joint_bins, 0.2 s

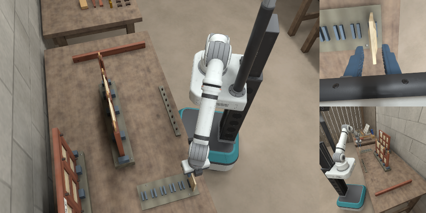R joints -86 47 80 0 52 -30, 110 633 143, 0 0 -100, -91 -42 0, 30. Torso joints 551. Base. Camera 177 1111 1334, 9 -56 -82, -99 -16 0

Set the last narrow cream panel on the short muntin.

128 129 128 128 127 128 69 128 128 128 128
